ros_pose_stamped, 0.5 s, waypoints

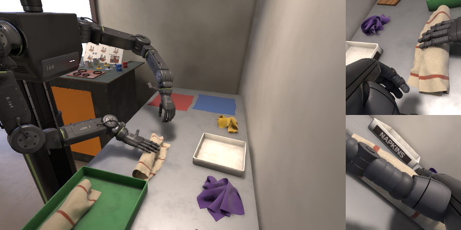R 457 -1 803, 34 0 -94, 94 1 34, 81, tips 102 1 26, 25 121 81, 4 129 86, -15 121 82, -32 105 70. L 498 155 913, -26 0 -96, -69 70 19, 32, tips 13 -17 104, 18 -61 105, 3 -62 105, -10 -62 102, -23 -64 92. Base. Camera 755 -643 1383, -22 85 -48, 97 26 3
right_pose: {position: {x: 0.4565, y: -0.0006, z: 0.8029}, orientation: {x: 0.695, y: 0.699, z: 0.119, w: 0.123}}
right_gripper: {position: 0.0806}
right_thumb: {thumb_x: 0.1022, thumb_y: 0.0009, thumb_z: 0.0262}
right_index: {index_x: 0.0250, index_y: 0.1212, index_z: 0.0805}
right_middle: {middle_x: 0.0038, middle_y: 0.1286, middle_z: 0.0858}
right_ring: {ring_x: -0.0149, ring_y: 0.1214, ring_z: 0.0821}
right_little: {little_x: -0.0325, little_y: 0.1048, little_z: 0.0696}
left_pose: {position: {x: 0.4982, y: 0.1551, z: 0.9128}, orientation: {x: 0.383, y: -0.914, z: -0.051, w: 0.122}}
left_gripper: {position: 0.0319}
left_thumb: {thumb_x: 0.0125, thumb_y: -0.0172, thumb_z: 0.1045}
left_index: {index_x: 0.0179, index_y: -0.0614, index_z: 0.1050}
left_middle: {middle_x: 0.0031, middle_y: -0.0621, middle_z: 0.1053}
left_ring: {ring_x: -0.0102, ring_y: -0.0621, ring_z: 0.1018}
left_little: {little_x: -0.0232, little_y: -0.0639, little_z: 0.0918}
base: {forward: 0.0000, left: 0.0000, turn_left: 0.000}

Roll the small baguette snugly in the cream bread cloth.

right_pose: {position: {x: 0.4782, y: -0.0003, z: 0.7966}, orientation: {x: 0.695, y: 0.699, z: 0.117, w: 0.119}}
right_thumb: {thumb_x: 0.1025, thumb_y: 0.0010, thumb_z: 0.0266}
right_index: {index_x: 0.0247, index_y: 0.1210, index_z: 0.0817}
right_middle: {middle_x: 0.0038, middle_y: 0.1285, middle_z: 0.0859}
right_ring: {ring_x: -0.0148, ring_y: 0.1200, ring_z: 0.0837}
right_little: {little_x: -0.0318, little_y: 0.1038, little_z: 0.0709}
left_pose: {position: {x: 0.4986, y: 0.1553, z: 0.9126}, orientation: {x: 0.383, y: -0.914, z: -0.051, w: 0.122}}
left_gripper: {position: 0.0321}
left_thumb: {thumb_x: 0.0122, thumb_y: -0.0165, thumb_z: 0.1046}
left_index: {index_x: 0.0179, index_y: -0.0619, index_z: 0.1052}
left_middle: {middle_x: 0.0030, middle_y: -0.0619, middle_z: 0.1054}
left_little: {little_x: -0.0238, little_y: -0.0639, little_z: 0.0916}
base: {forward: 0.0000, left: -0.0001, turn_left: 0.000}
